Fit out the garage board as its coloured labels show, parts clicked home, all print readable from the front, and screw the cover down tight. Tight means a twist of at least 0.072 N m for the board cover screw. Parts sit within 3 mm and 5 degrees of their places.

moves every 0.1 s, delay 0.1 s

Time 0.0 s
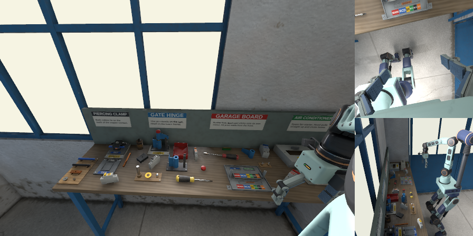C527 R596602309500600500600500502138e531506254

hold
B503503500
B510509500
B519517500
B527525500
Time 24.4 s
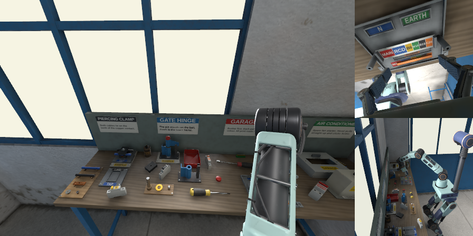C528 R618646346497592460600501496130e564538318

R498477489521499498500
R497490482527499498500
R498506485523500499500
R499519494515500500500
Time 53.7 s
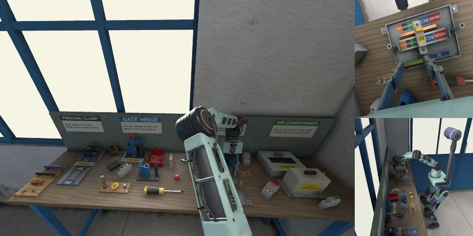C527 R570648372499597475400500504058e514547330

R500503500
hold
hold
hold
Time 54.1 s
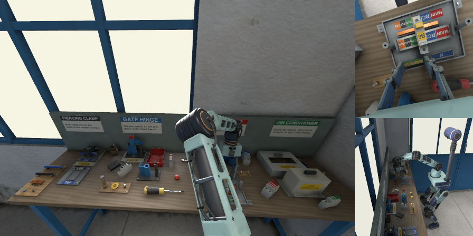C527 R570651372499597476400500504058e514548330

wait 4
R499500499500499500500
R499502499
R500504500
R500503500
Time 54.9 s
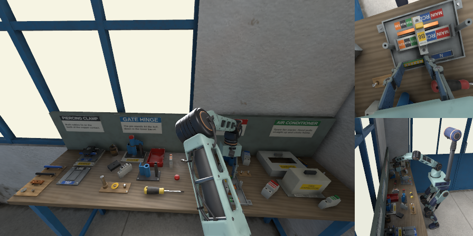C527 R569651372500597476400500503058e514548330

hold
R500503500
hold
hold
hold
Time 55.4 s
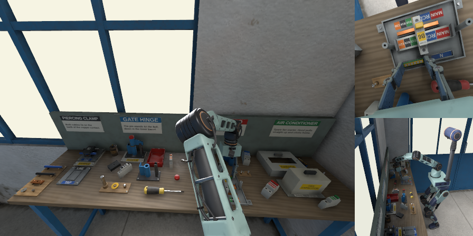C527 R569651372500597476400500503058e514549331

hold
hold
R500503500
R500508500
R500514500
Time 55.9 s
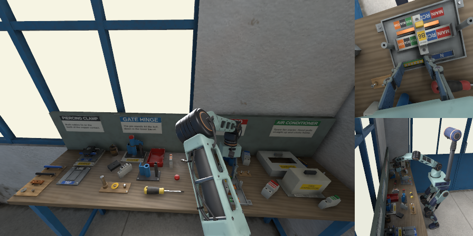C527 R570652372500597476400500503058e514549331

R500519500
R500519500
hold
hold
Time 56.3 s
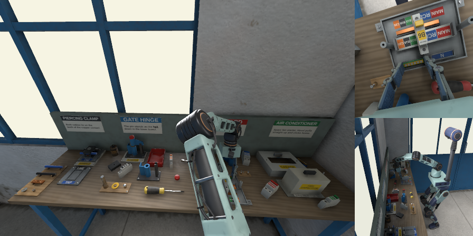C527 R570653373499597476400500503059e515550332

R500508499
R500499499
R500497499
hold
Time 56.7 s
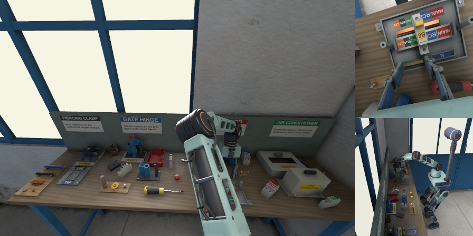C528 R569652372499597476400500503058e514549330

hold
R500497499500500501510
hold
hold
hold
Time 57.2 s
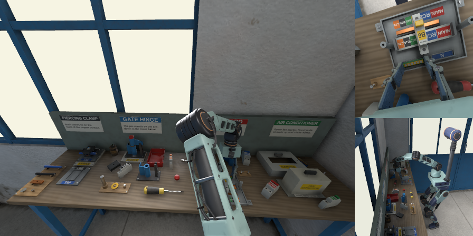C528 R569653372499597476400500503058e514549330

hold
hold
hold
hold
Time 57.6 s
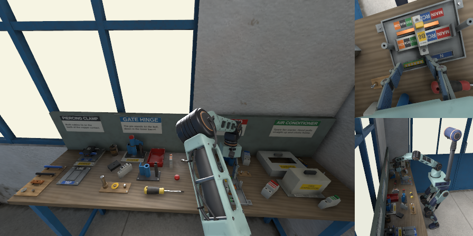C527 R569652372499597476400500503069e514549330

hold
hold
R500477500
R501453500500498500500e498482487
R502441499501490502500
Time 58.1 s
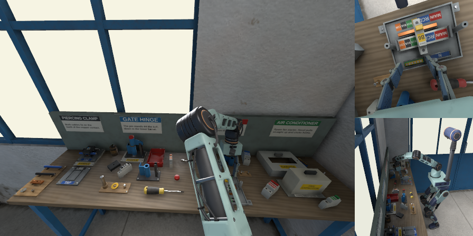C527 R570642372499597476400500502069e514544328

R506444497501481505500
R520450493502471507500
R534463488503463508486
R546476485503458509500
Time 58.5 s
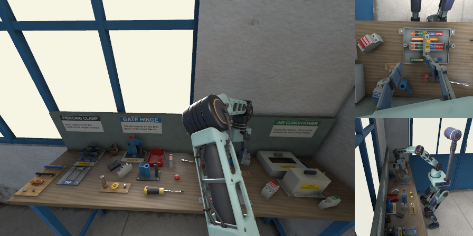C527 R575622370499598479405493469069e518535321

R551488483503458508500
R553496482503458508500
R554499481503458507500
R554500482504458506500
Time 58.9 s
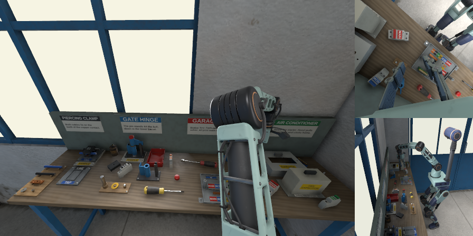C527 R601617362499599483450485415055e538528315

R553500483504457506500
R554500482503457506500
R554501482503458505500
R554500482504457504500e536506494
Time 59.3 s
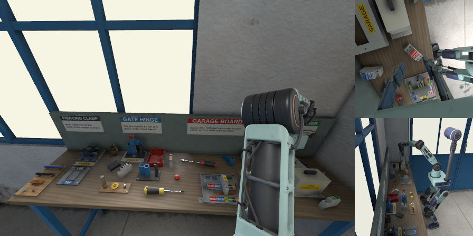C527 R621617355499599487504487401055e551528313

R554500482504457504500
R553500483503457503500
R555500482503457502500
R554501482504457502500
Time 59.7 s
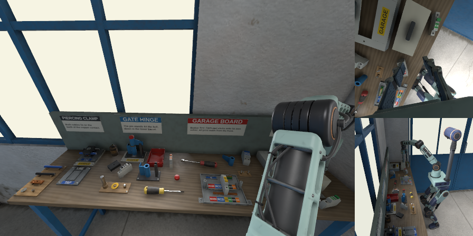C527 R648617346499600492569495428055e572534309

R553504482504457502500
R551512483503457501500
R546521485503457501500
R533532490503459501500
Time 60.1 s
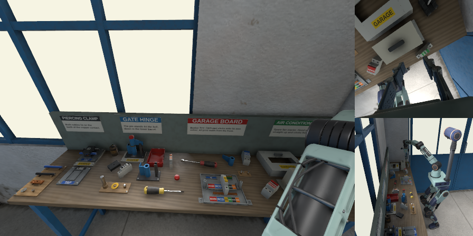C527 R668621339499600496597500476055e587541304

R521538494503463500500
R509527498502477499500
R502511500
R500502501
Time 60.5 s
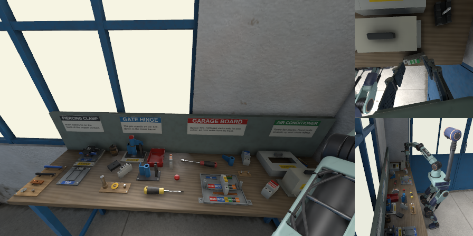C527 R676633337499600500598501519055e597549301

hold
hold
hold
R500512498
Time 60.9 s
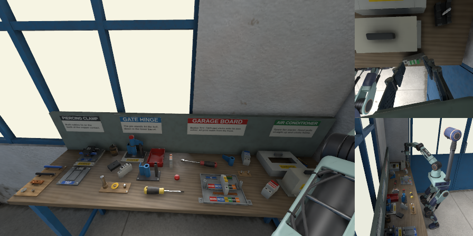C527 R676633337500600500598500519055e596549301

R500524497
R500525498
R500517500
R500510500
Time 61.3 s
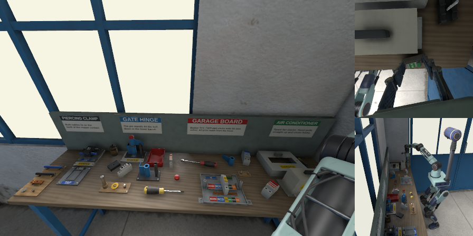C527 R676642336500600500598500519055e597551301

hold
hold
R499499500500500500478
hold
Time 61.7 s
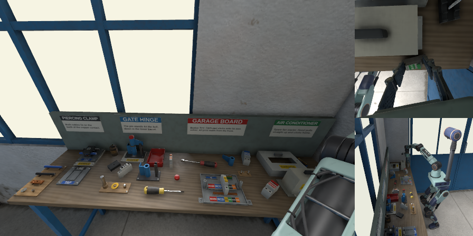C527 R676643336500600500598500519054e598551301

hold
hold
hold
hold
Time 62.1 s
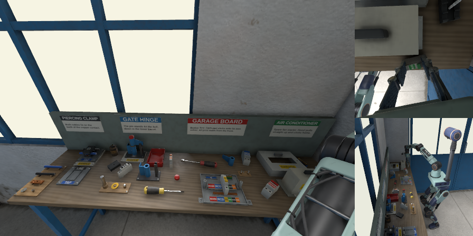C527 R675643336500600500598500519044e597551301

hold
hold
R501484500
R500465500
R499447500500502500500
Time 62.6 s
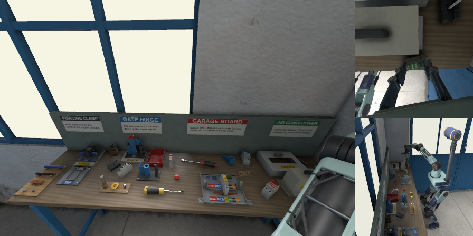C528 R675639336500600500598500519044e596549300

R497439501500506500500
R485440503500514500500
R470447505500522500500e470469501
R454463507500525500500e457462503
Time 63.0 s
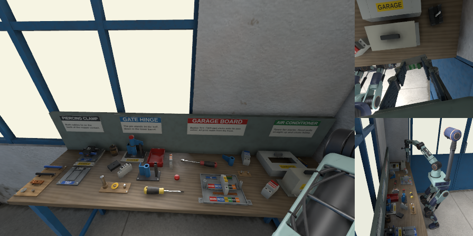C527 R671614337500600500600500504044e589539299

R443478510500526500500
R437491511500526501500
R436497511500526501500
R435500511500527501500
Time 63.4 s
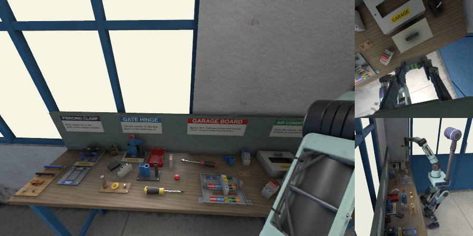C527 R646606342501600501594499465044e566523297

R436500511499526501500
R436500511499526502500
R437500511500526502500
R437500511500526501500
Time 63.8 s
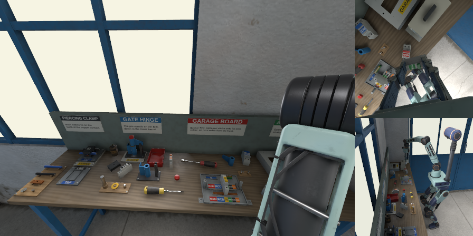C527 R622606346501600500576499435044e553516293

R437500512500526501500
R436500512500526501500
R436502511500527501500
R438508510499527501500
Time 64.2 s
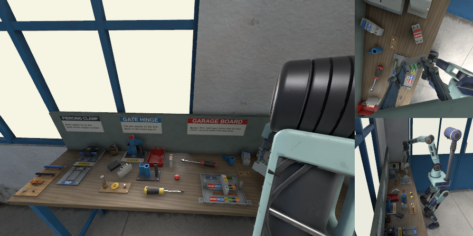C527 R590606352501600500541500409044e539510282

R442517511500527501500
R459530508500524501500
R475537505500522501500
R489527502500513501500
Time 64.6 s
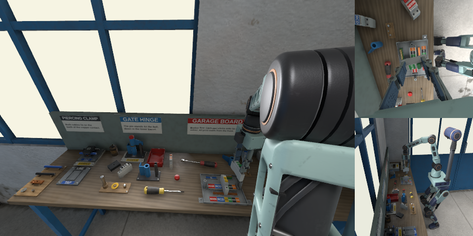C527 R570613355501600500509500400044e535509281

R496511501
R499501500501501500500
hold
hold
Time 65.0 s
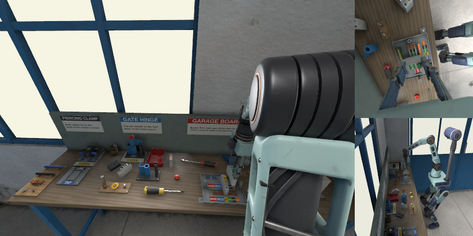C527 R567621356500600500496500400044e534510284

R500516501
R500532502
R500538502
R499532501
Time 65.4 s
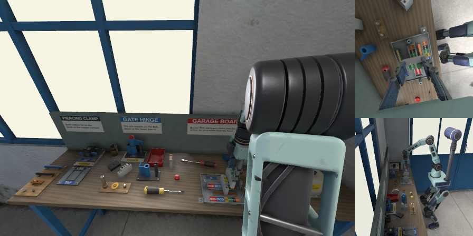C528 R566630356500600500496500400044e534513290

R499521499
R500509500
hold
hold
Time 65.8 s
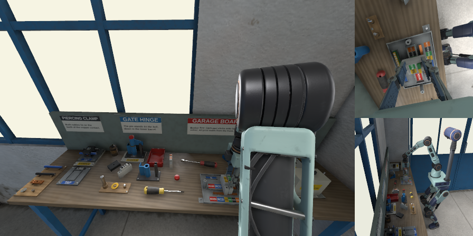C527 R566638356500600500496500400044e534514294

hold
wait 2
R499500500
R499503500
R500505500
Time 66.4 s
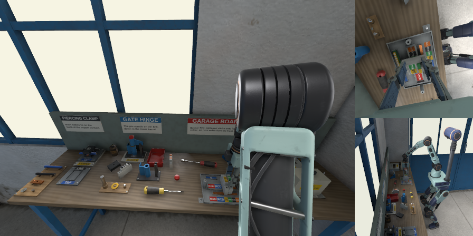C527 R566638356500600500496500400044e534514294

R500504500
hold
hold
hold
R500504500
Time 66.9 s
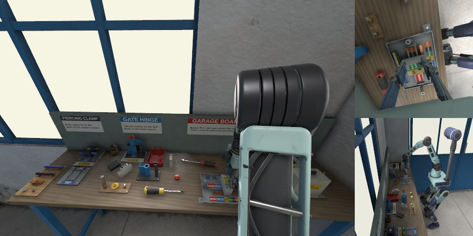C527 R566639356500600500496500400044e534514295

R501509500
R500515500
R500520500
R500521500
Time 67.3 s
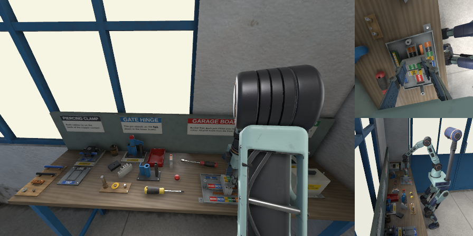C527 R566640357500600500496500400044e534515297

hold
R500522500
hold
R500520500
R500510500
R500500500
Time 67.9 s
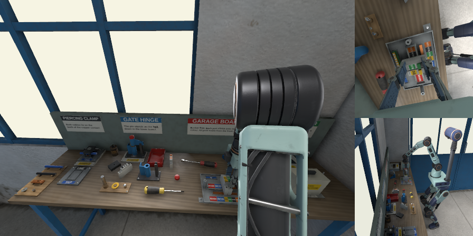C527 R566640357500600501496501400044e534515296

R500498500
R500497500
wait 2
R500497500500500500510
R500497500500500500509
